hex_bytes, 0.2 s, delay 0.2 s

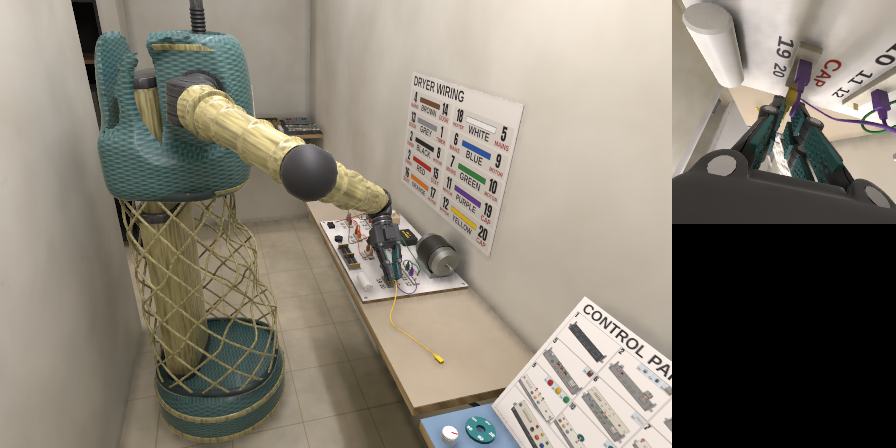R 190 674 1037, 19 70 -69, 96 -1 26, 11. Base. Camera 1589, 2 45 90, 100 -3 0

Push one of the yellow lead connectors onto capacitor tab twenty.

8167FF7D4800800800EBA800800800
